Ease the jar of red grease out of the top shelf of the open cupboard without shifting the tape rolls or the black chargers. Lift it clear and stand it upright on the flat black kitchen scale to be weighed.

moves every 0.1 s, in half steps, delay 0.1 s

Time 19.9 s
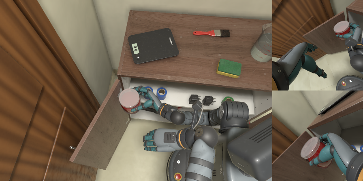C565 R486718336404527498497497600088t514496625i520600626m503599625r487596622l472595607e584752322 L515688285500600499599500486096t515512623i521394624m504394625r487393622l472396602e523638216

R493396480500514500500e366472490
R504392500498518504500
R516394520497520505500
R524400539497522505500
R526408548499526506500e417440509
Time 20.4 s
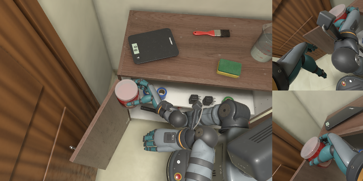C565 R486690336404526514514498599088t514496625i520600626m503599625r487596622l472595607e549743319 L515688285500600499599500486096t515512623i521394624m504394625r487393622l472396602e523638217

R526416553501530507500e432438520
R528436557502534505500e454448525
R532454559503536504500e474462527
R536464563502538501500e484470530
R540468568500538500500e488470534
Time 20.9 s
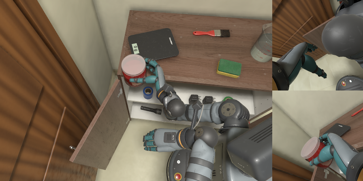C565 R494672354413523543544499590088t514496625i520600626m503599625r487596622l472595607e533728324 L515688285500600499599500486096t515512623i521394624m504394625r487393622l472396602e523638217

R545468575500538500500e490476526
R550468580500538500500t503539501i501481503e490480518
R553472582499536502500e493486512
R551480585502534501500e499492511
R546494582502530501500e503502504
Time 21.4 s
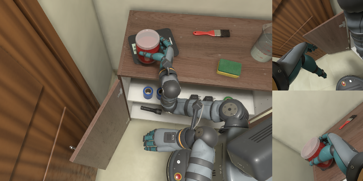C565 R508665378433524570572500569088t514496625i520600626m503599625r487596622l472595607e530720330 L515688285500600499599500486096t515512623i521394624m504394625r487393622l472396602e523638216

R538506576502528501500e511510508
R528520561502524501500
R521528546502518501500
R512532525502512501500
R505528507500510500500
